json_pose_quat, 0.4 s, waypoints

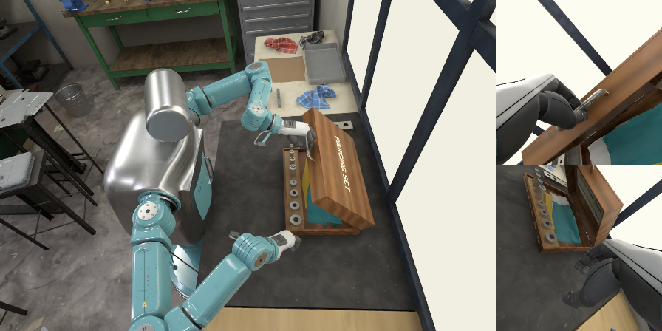R 442 -263 152, 0 0 -100, 77 64 0, 49, tips 15 15 125, 21 78 126, 4 79 126. L 538 69 257, 39 0 -92, -92 -1 -39, 0, tips 15 -45 123, 18 -52 125, 4 -48 123. Base. Camera 461 -613 1005, -13 63 -77, 99 5 -12
{"right": {"position": [0.442, -0.263, 0.152], "rotation": [0.001, 0.426, 0.905, -0.002], "gripper": 0.049, "thumb": [0.015, 0.015, 0.125], "index": [0.021, 0.078, 0.126], "middle": [0.004, 0.079, 0.126]}, "left": {"position": [0.538, 0.069, 0.257], "rotation": [0.142, -0.695, 0.690, -0.141], "gripper": 0.000, "thumb": [0.015, -0.045, 0.123], "index": [0.018, -0.052, 0.125], "middle": [0.004, -0.048, 0.123]}, "base": [0.000, 0.000, 0.000]}

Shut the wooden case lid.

{"right": {"position": [0.441, -0.263, 0.153]}, "left": {"position": [0.524, 0.069, 0.248], "rotation": [0.141, -0.695, 0.691, -0.137], "thumb": [0.018, -0.068, 0.111], "index": [0.019, -0.036, 0.118], "middle": [0.005, -0.043, 0.121]}}
